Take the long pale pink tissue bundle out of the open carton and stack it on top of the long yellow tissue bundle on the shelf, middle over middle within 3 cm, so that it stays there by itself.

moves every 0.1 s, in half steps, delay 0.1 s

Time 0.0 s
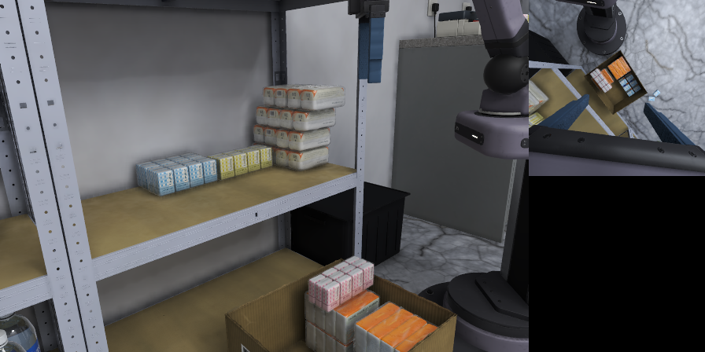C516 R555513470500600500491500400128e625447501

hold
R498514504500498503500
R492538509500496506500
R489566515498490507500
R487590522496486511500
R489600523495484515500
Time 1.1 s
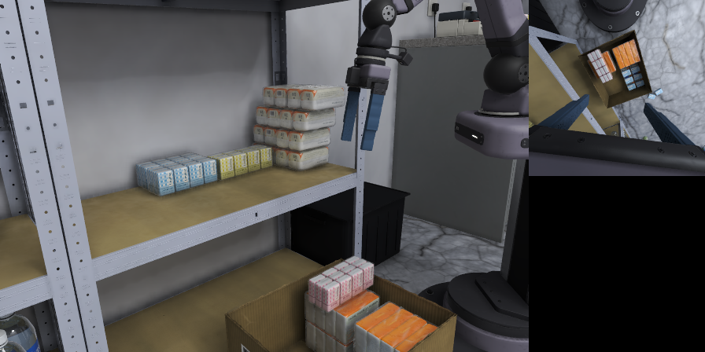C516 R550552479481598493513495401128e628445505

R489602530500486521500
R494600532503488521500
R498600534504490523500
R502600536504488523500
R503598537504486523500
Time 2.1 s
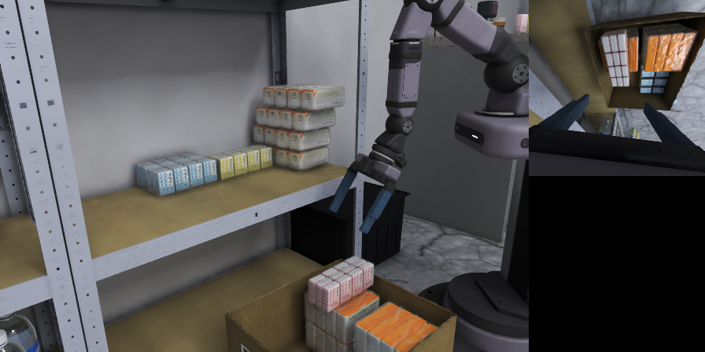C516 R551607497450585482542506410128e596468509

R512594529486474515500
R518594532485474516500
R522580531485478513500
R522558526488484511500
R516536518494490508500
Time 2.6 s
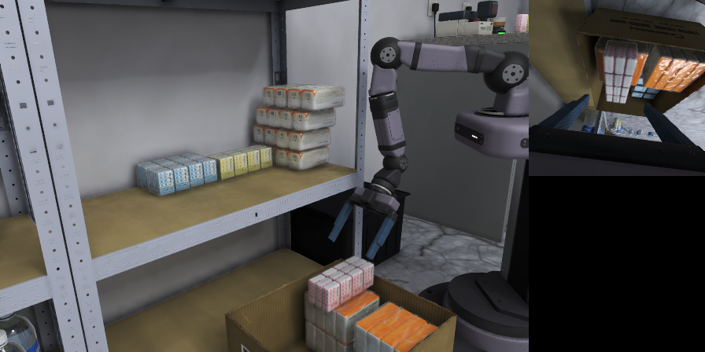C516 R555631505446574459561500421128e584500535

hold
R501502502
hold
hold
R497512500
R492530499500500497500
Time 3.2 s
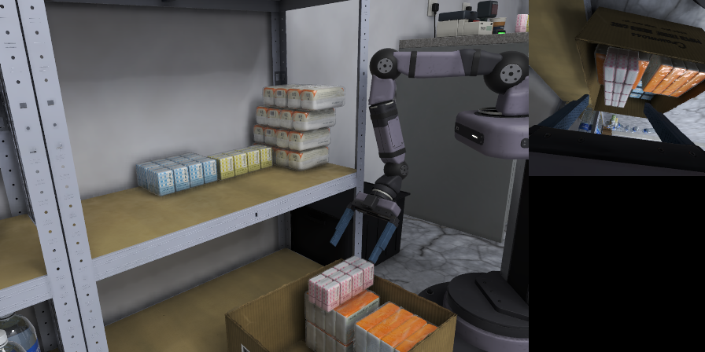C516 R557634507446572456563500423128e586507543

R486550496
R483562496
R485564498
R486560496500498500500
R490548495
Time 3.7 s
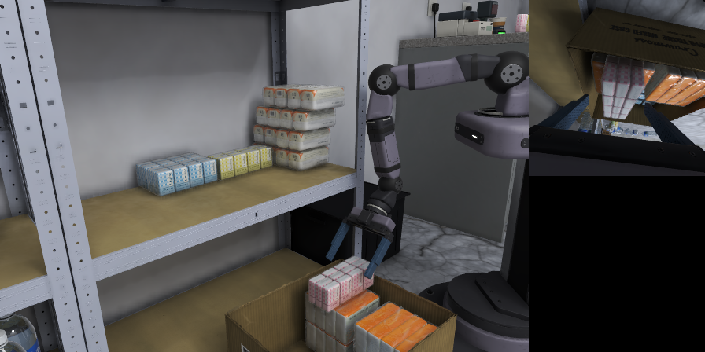C516 R553647506447572456563499423128e585520540

R495538497
R495534497
R495532497
R497524497
R500510500
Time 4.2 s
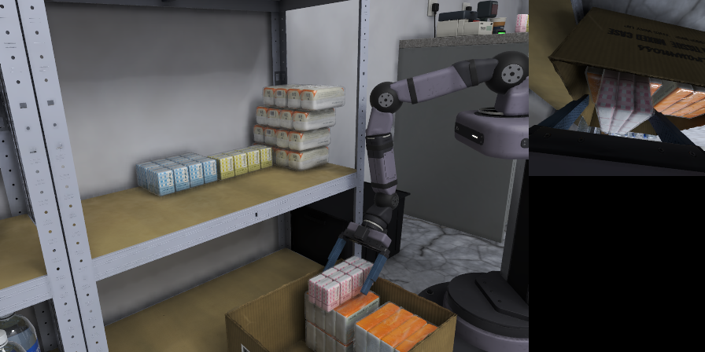C516 R551658505447572455564499423128e586530538

hold
R498498501502500499460
R500498500500500500460
R500500500500500500460
R502502499500500500473
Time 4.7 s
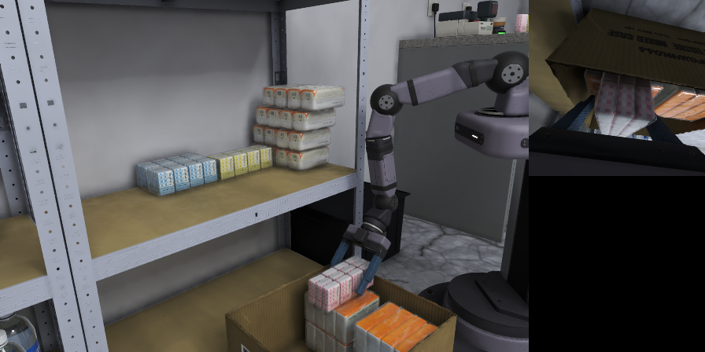C516 R551659505447572455564500423089e586531538

R500500500
R500500500500500500495
hold
hold
hold
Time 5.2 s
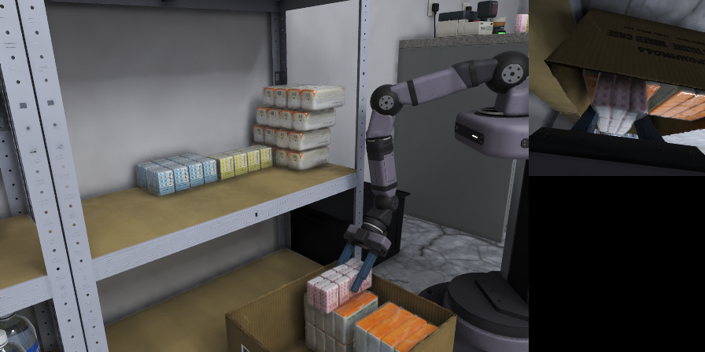C516 R551659505447572455564499423062e586531538

hold
R500482500500502500508
R499462498500504500500
R495450494501506502500
R494442487501508502500
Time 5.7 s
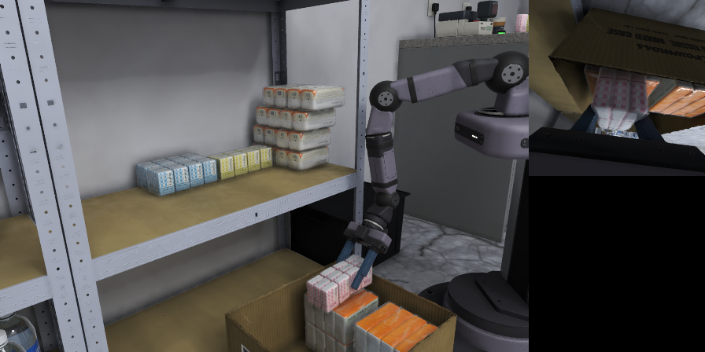C516 R551656505447573456563499422063e585527538

R490426482498512501500
R486416478498518501500
R483408472498522501500
R484404466500526500500
R480402465500530500500
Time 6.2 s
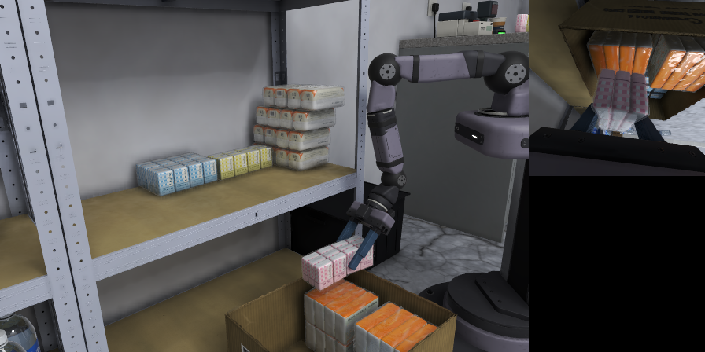C516 R548636500441573465551500414063e581508527

R480406465498530501500
R479404467500530503500
R481402469501530502500
R483400472500530500500
R483400478498528501500
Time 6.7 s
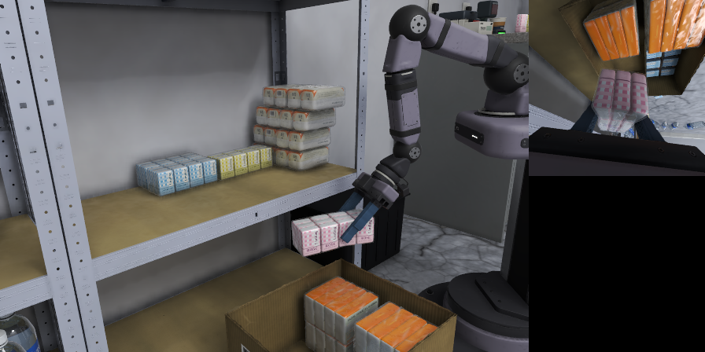C516 R543609490433573483525500403063e589481503

R484398488500528503500
R485400498501526502500
R479400513500526500500
R474404531500526500500
R464414550500526500500
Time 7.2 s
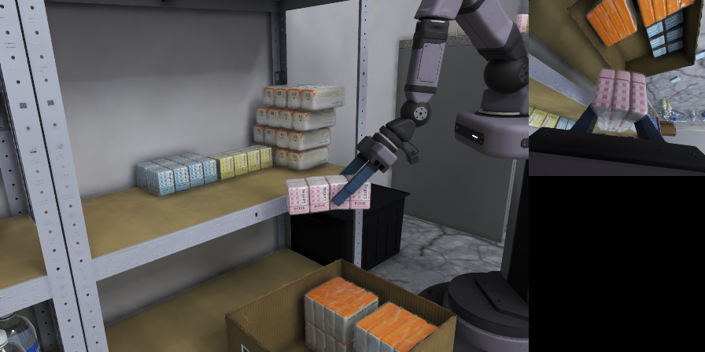C516 R539582488431572500500500400063e609458497

R454428566500528500500
R447446576500530500500
R444456578501532502500
R442462580501532502500
R439468582501532502500
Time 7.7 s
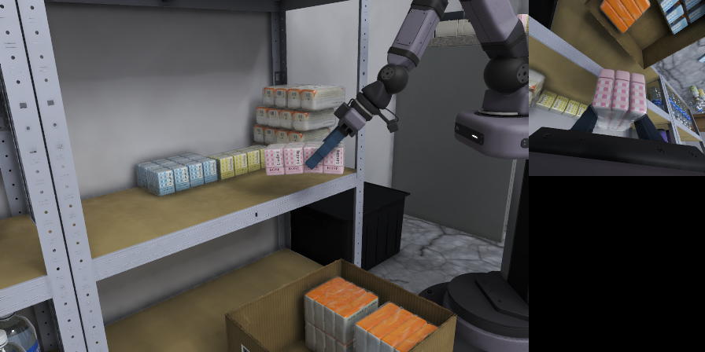C516 R526564505434573518474500403063e616451505

R438474584501532502500
R439476585501532502500
R442478585501532502500
R440480587501530502500
R440486587501528502500
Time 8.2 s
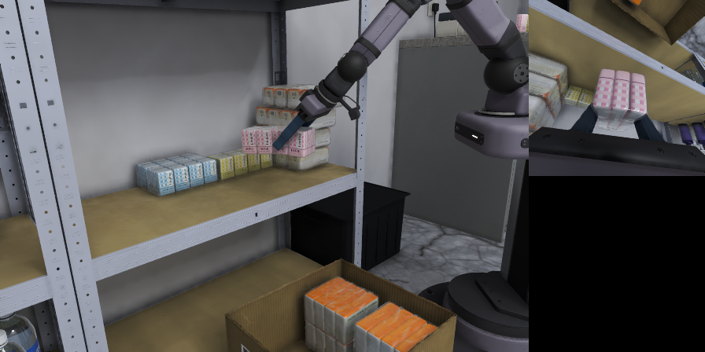C516 R509557528442572537446500416063e608456509

R443488590501528502500
R447492591501526502500
R451496593501522502500
R454506596501516502500
R457512591501508502500
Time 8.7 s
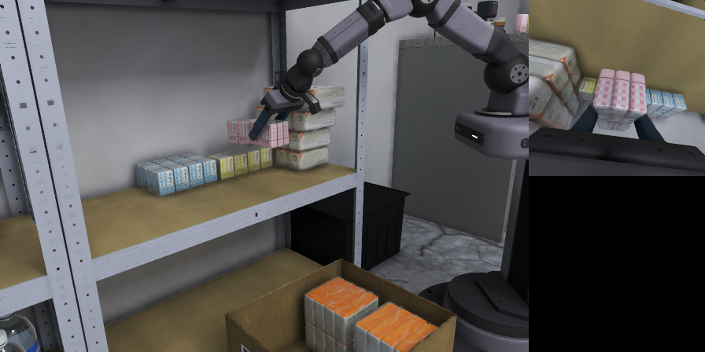C516 R494556552453573550427501432063e595469516

R463512573
R467508547
R480502523
hold
hold
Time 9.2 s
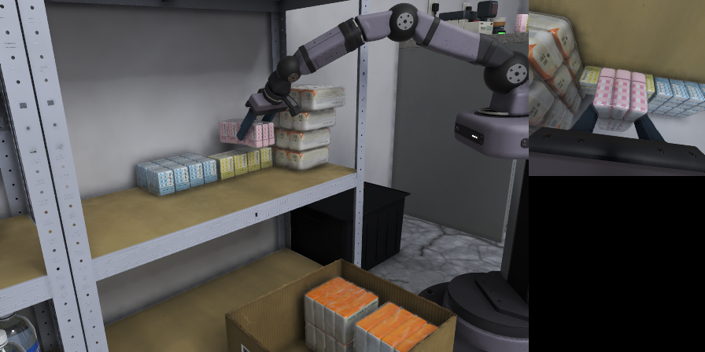C516 R485559569455573552425501434063e588481523

hold
hold
R500498500501500502500
hold
hold
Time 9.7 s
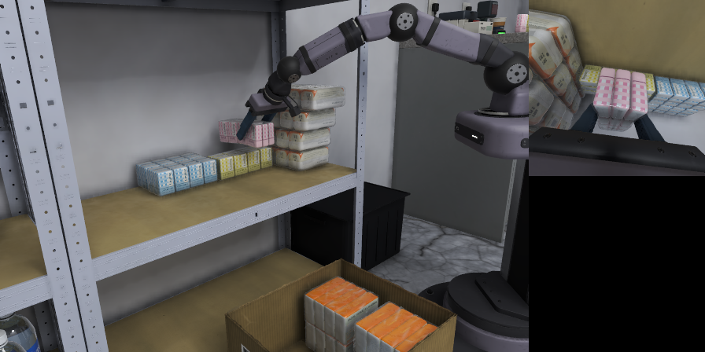C516 R485559569455572553425501434063e588481523

hold
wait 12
R498500501
R491506511
R484512524
R479520531
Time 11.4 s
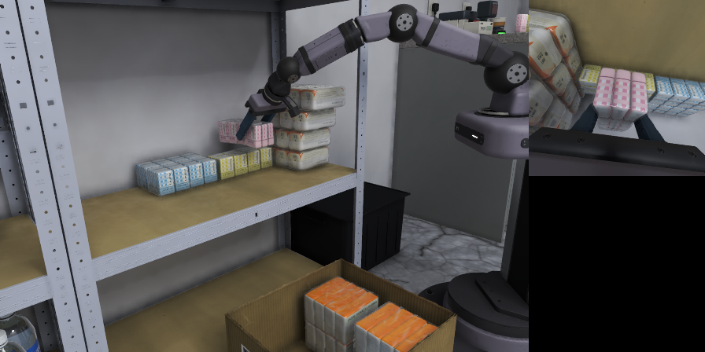C516 R484560570455572552425501434063e588482524

R481524530500500503500
R486524520
R491522511
R494520505
R497518505
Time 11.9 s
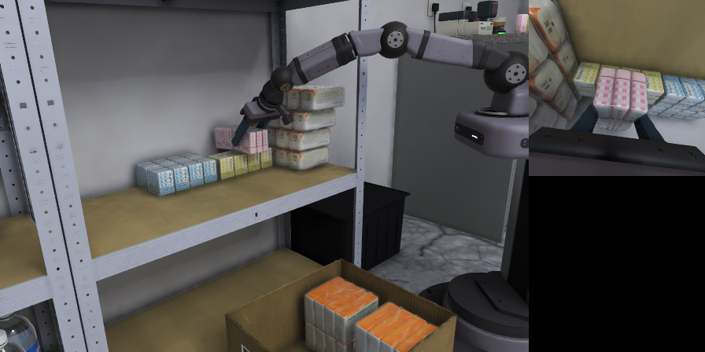C516 R480566576454572552425500434063e584492527

R500510503
hold
R500500500
R500500500
hold
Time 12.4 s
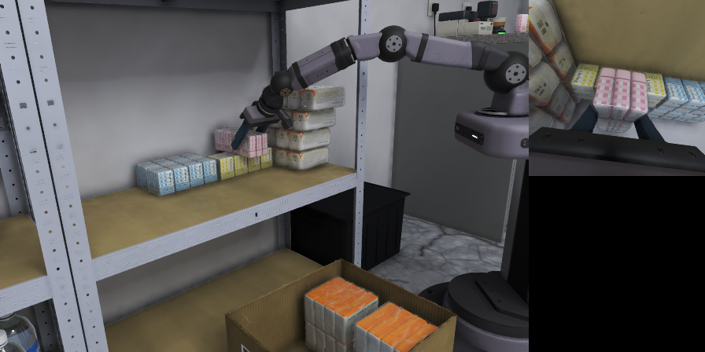C516 R479569576454572552425500434063e584494527

R500500500499500498540
R500500500499500498540
R500502500500500500540
R500500500
hold
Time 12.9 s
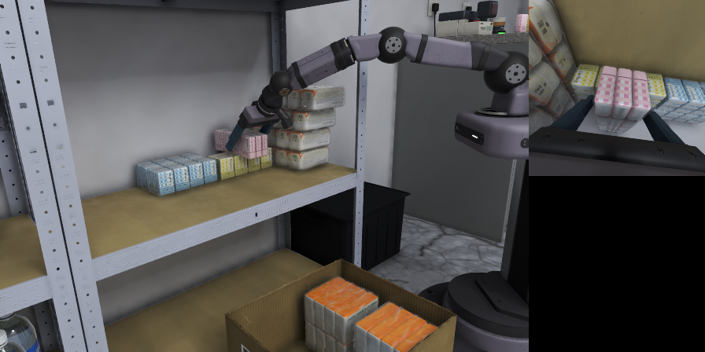C516 R480569576454572552425500434106e584494527

hold
R505492496
R512478487
R522458473
R534440460499500498500
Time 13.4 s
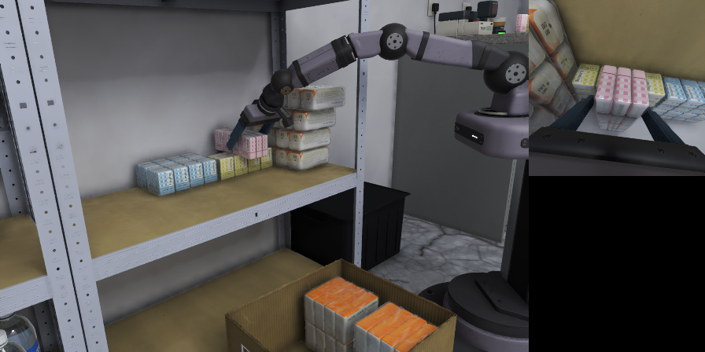C516 R481567575454572552425500434106e585491527

R543432452
R546428449
R546432446
R548434445
R542446450
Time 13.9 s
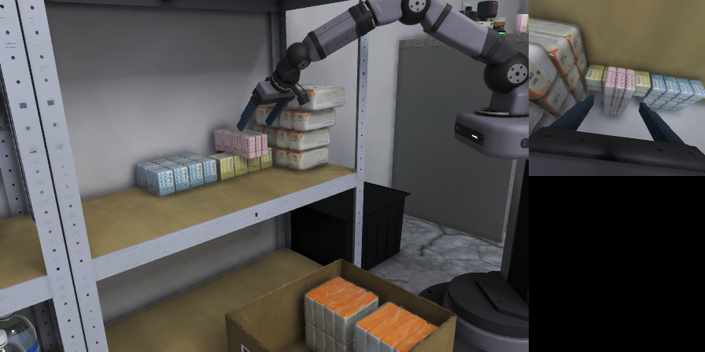C516 R492549563454572552425499434106e595469520

R534460460
R522476473
R509490489
hold
hold
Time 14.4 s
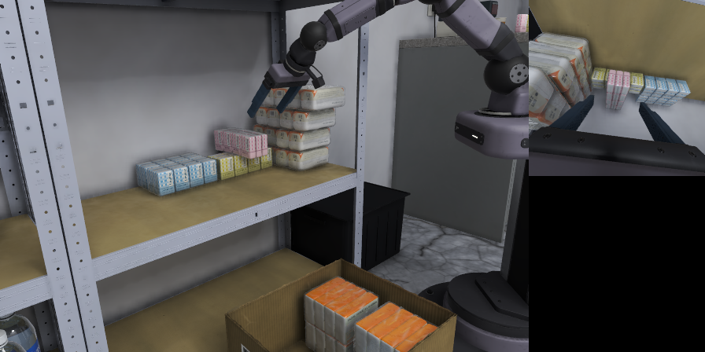C516 R499539554454572552425500434106e603460516

hold
hold
hold
hold
hold
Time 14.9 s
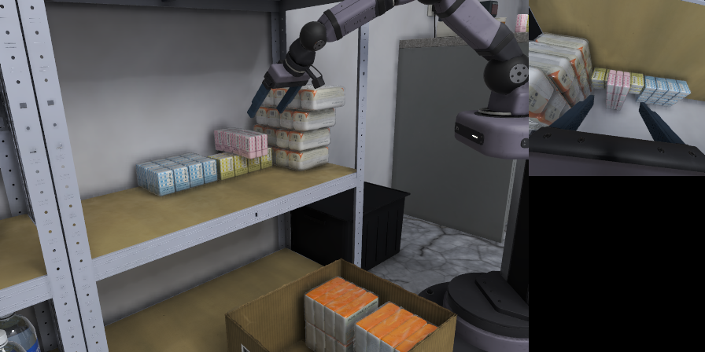C516 R499539554455573552425500434106e603460516

hold
hold
hold
hold
hold
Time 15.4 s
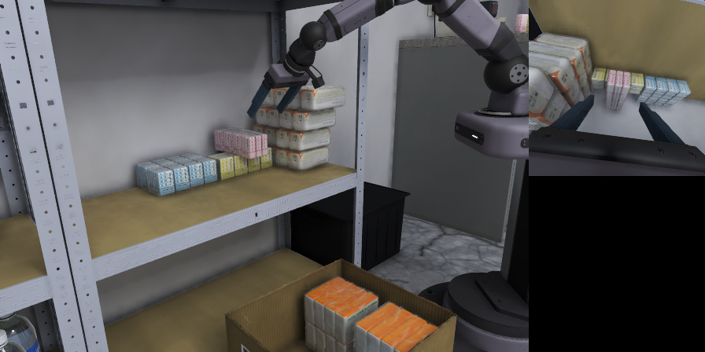C516 R499539554455573552425500434106e603460516

done
